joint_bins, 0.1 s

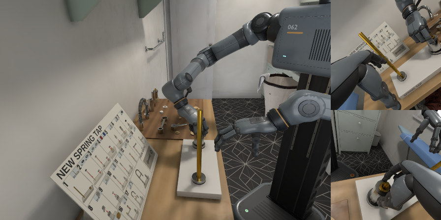R joints 32 54 -41 94 99 -77 -61, 487 -197 104, -19 -2 -98, -7 100 0, 25, tips 16 18 123, 26 74 125, 6 44 74, -13 40 65. L joints 20 43 -42 119 34 -48 15, 540 46 185, 19 -18 -97, -68 69 -26, 96, tips 17 13 122, 29 -106 123, 6 -107 125, -18 -107 121. Torso joints 778. Base. Camera 983 374 570, -46 -78 -42, -85 53 -6

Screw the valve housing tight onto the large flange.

128 128 128 128 128 129 129 23 128 130 127 128 126 127 128 128 127 128 128 127 128 128 128 128 128 128 128 255 128 128 128 128 128 128 128 128 128 128 128 128 128 128 128 128
